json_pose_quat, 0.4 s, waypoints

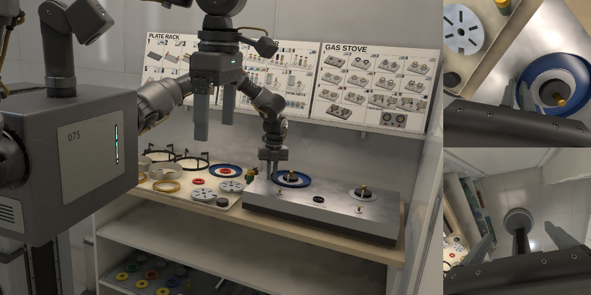R 450 -77 479, 0 0 -100, 0 -100 0, 110. L 396 691 99, 2 1 -100, 92 38 2, 12. Base. Camera 669 -642 631, -33 90 -30, 93 36 5
{"right": {"position": [0.450, -0.077, 0.479], "rotation": [0.000, 1.000, 0.000, 0.000], "gripper": 0.110}, "left": {"position": [0.396, 0.691, 0.099], "rotation": [0.006, 0.555, 0.832, 0.007], "gripper": 0.012}, "base": [0.000, 0.000, 0.000]}

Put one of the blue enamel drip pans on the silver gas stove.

{"right": {"position": [0.450, -0.076, 0.479]}, "left": {"position": [0.396, 0.692, 0.107], "rotation": [0.007, 0.555, 0.832, 0.008], "gripper": 0.017}}
